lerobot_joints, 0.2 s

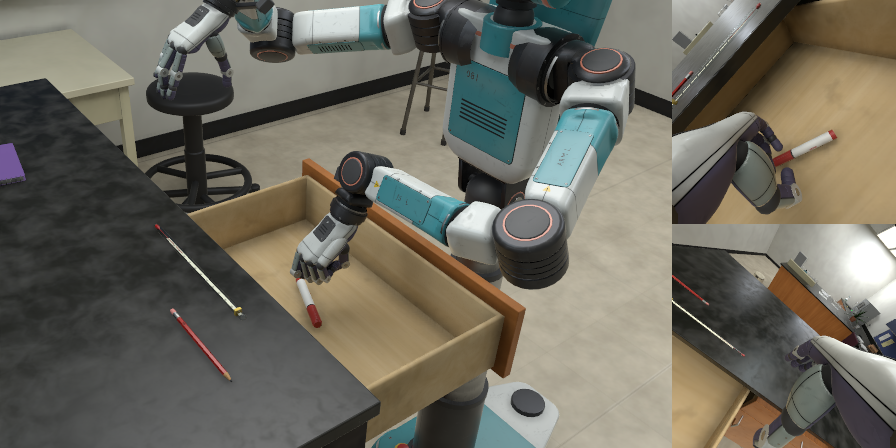R joints 65 52 -32 113 60 -103 38, 513 -269 1313, 0 0 -100, 100 0 0, 93, tips 15 -10 122, 21 103 119, 4 105 123, -13 105 119, -28 101 98. L joints 68 27 -92 115 42 -83 80, 413 -15 1014, -21 3 -98, -96 17 21, 11, tips 17 -27 104, 17 -70 105, 6 -36 87, -9 -31 76, -18 -32 66. Torso joints 575. Camera 1047 801 1810, -52 -65 -55, -80 60 4
{"right_j1.pos": 65.3, "right_j2.pos": 52.3, "right_j3.pos": -32.1, "right_j4.pos": 112.7, "right_j5.pos": 59.9, "right_j6.pos": -103.4, "right_j7.pos": 38.5, "right_grip.pos": 100, "right_thumb_x.pos": 14.8, "right_thumb_y.pos": -9.7, "right_thumb_z.pos": 122.0, "right_index_x.pos": 21.3, "right_index_y.pos": 103.4, "right_index_z.pos": 119.1, "right_middle_x.pos": 3.9, "right_middle_y.pos": 105.1, "right_middle_z.pos": 122.9, "right_ring_x.pos": -12.6, "right_ring_y.pos": 105.4, "right_ring_z.pos": 119.5, "right_little_x.pos": -28.4, "right_little_y.pos": 101.5, "right_little_z.pos": 98.4, "left_j1.pos": 67.8, "left_j2.pos": 27.2, "left_j3.pos": -91.8, "left_j4.pos": 114.7, "left_j5.pos": 42.2, "left_j6.pos": -82.7, "left_j7.pos": 80.5, "left_grip.pos": 11, "left_thumb_x.pos": 16.9, "left_thumb_y.pos": -27.0, "left_thumb_z.pos": 104.4, "left_index_x.pos": 17.5, "left_index_y.pos": -69.5, "left_index_z.pos": 105.1, "left_middle_x.pos": 5.9, "left_middle_y.pos": -35.7, "left_middle_z.pos": 86.8, "left_ring_x.pos": -8.6, "left_ring_y.pos": -30.9, "left_ring_z.pos": 75.9, "left_little_x.pos": -17.9, "left_little_y.pos": -31.7, "left_little_z.pos": 66.3, "t1.pos": 575.4}

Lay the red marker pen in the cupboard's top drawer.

{"right_j1.pos": 65.3, "right_j2.pos": 52.3, "right_j3.pos": -32.1, "right_j4.pos": 112.7, "right_j5.pos": 59.9, "right_j6.pos": -103.4, "right_j7.pos": 38.5, "right_grip.pos": 100, "right_thumb_x.pos": 14.8, "right_thumb_y.pos": -9.7, "right_thumb_z.pos": 122.0, "right_index_x.pos": 21.3, "right_index_y.pos": 103.4, "right_index_z.pos": 119.1, "right_middle_x.pos": 3.9, "right_middle_y.pos": 105.1, "right_middle_z.pos": 122.9, "right_ring_x.pos": -12.6, "right_ring_y.pos": 105.3, "right_ring_z.pos": 119.5, "right_little_x.pos": -28.4, "right_little_y.pos": 101.5, "right_little_z.pos": 98.4, "left_j1.pos": 66.7, "left_j2.pos": 26.3, "left_j3.pos": -93.6, "left_j4.pos": 110.3, "left_j5.pos": 40.1, "left_j6.pos": -76.0, "left_j7.pos": 73.7, "left_grip.pos": 14, "left_thumb_x.pos": 17.6, "left_thumb_y.pos": -25.1, "left_thumb_z.pos": 103.5, "left_index_x.pos": 17.2, "left_index_y.pos": -70.1, "left_index_z.pos": 105.1, "left_middle_x.pos": 5.7, "left_middle_y.pos": -35.8, "left_middle_z.pos": 87.1, "left_ring_x.pos": -8.6, "left_ring_y.pos": -31.3, "left_ring_z.pos": 77.1, "left_little_x.pos": -17.9, "left_little_y.pos": -32.7, "left_little_z.pos": 70.3, "t1.pos": 575.3}
